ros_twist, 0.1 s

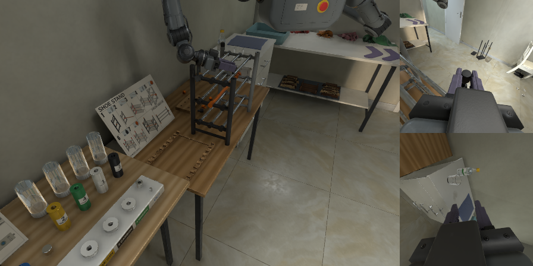R 520 -253 468, 67 55 -50, 37 34 87, 40. L -109 308 444, -14 -95 -29, -99 14 1, 23. Base. Camera -1055 631 862, 77 -15 -62, -19 -98 0

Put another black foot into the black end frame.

right_twist: {linear: {x: 0.000, y: 0.000, z: 0.000}, angular: {x: 0.00, y: 0.00, z: 0.00}}
right_gripper: {position: 0.040}
left_twist: {linear: {x: 0.004, y: -0.007, z: -0.051}, angular: {x: 0.00, y: 0.00, z: 0.00}}
left_gripper: {position: 0.000}
cmd_vel: {linear: {x: 0.000, y: 0.000}, angular: {z: 0.00}}
